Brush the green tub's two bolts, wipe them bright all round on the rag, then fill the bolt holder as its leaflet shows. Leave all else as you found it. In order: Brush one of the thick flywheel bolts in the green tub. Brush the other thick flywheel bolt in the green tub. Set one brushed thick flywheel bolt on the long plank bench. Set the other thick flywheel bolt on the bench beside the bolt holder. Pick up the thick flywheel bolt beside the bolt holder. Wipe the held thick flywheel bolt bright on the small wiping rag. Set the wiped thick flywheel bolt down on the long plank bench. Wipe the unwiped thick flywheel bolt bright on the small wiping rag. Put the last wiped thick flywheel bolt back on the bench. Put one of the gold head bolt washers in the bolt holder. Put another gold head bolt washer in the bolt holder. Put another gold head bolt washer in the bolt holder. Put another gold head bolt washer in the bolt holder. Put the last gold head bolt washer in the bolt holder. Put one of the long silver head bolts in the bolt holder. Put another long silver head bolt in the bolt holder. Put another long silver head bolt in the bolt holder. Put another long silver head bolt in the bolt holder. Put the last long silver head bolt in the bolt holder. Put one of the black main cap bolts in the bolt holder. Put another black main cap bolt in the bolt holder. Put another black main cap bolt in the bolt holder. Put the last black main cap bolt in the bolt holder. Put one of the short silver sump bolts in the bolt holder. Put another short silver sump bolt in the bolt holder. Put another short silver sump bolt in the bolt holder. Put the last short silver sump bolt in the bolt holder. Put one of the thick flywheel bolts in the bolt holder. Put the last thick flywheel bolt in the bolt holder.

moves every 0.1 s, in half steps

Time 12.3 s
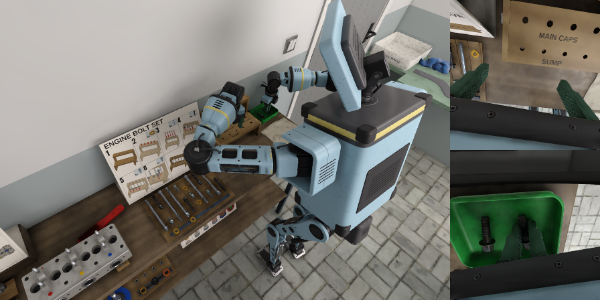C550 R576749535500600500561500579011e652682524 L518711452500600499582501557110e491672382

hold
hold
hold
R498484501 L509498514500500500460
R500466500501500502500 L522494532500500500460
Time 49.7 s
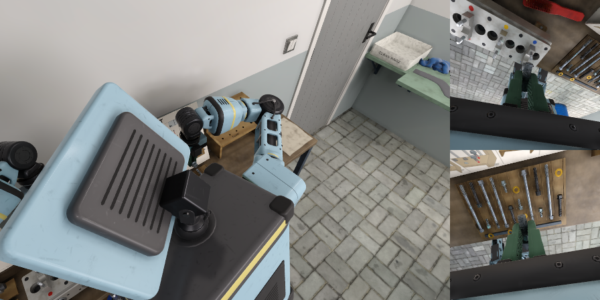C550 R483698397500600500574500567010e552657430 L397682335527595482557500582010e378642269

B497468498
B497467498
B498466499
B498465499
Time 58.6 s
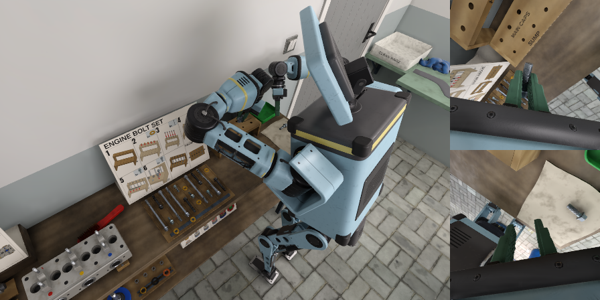C550 R578712489511584447520550584030e649670531 L529691452475596511585527456010e492638389

R470472464477540483500e489498500 L535512519512560515500e505498509
R481498466486524490500 L535512519510560516500
R496516476 L536510517510560516500
R502516487 L536512517512560515500
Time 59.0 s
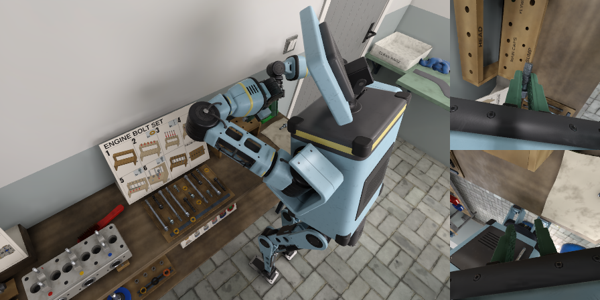C550 R574710482506577436540557572030e647671531 L537693457473591530553540426010e492639391

L537510519512560515500
L538510518512560515500e498508501
R500500500 L540510515512560515500e497506497
L540510515512560515500e496508495
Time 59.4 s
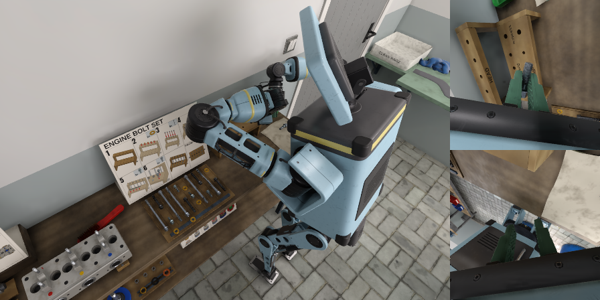C550 R574711482506577436540557572030e647671531 L545696461481585549510551415010e492641391

L540512517512560515500e497512497
L544522516512560515500e496520501
L553532510511558513500e496526508
L563556504510548511500
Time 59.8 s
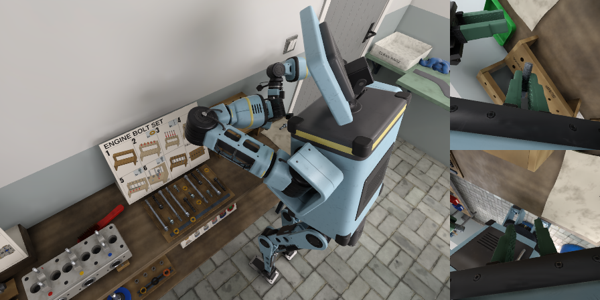C550 R574711482506577436539557572030e647671531 L556701464497579561466557425010e491645392

L570580500508536510500
L571592497505528509500
L563590498506526511500
L548568508512536515500
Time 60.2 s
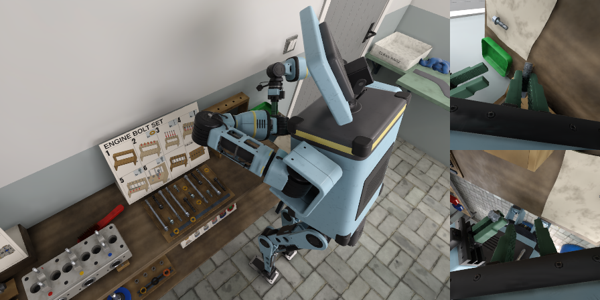C550 R574711482506577436539557572030e647671531 L571720464506576564444556439010e496659404

L531538516514550520500
L516512522515556522500e501470502
L505496526516556522500e498450494
L501490527516556522500e500442494
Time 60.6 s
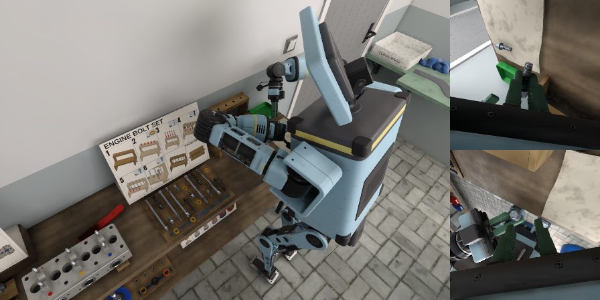C550 R574711482506577436539557572030e647671531 L575724469521571567417550473010e498656405

L501488525515556524500e506440498
L500490523515556522500e511440502
L499490522514552520500e514442503
L500492517510538516500
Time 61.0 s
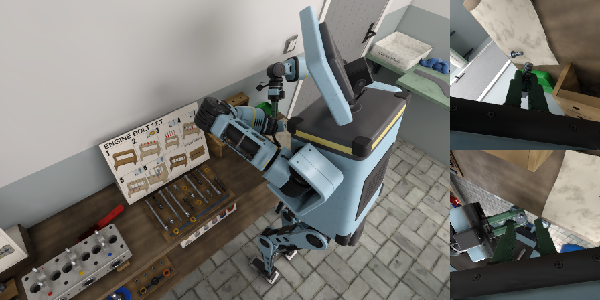C550 R574711482506577436539557572030e647671531 L575722474537569563408535516010e500643406

L500494511506524511500
L499498504504512505500
hold
hold
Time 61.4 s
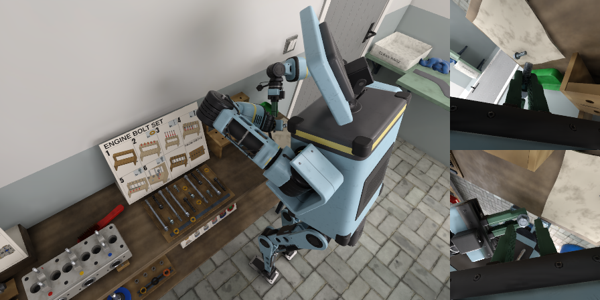C550 R574711482506577436539557572030e647671531 L575722475540569561408529528010e501639406

L502500499
hold
R502504493
R503510484
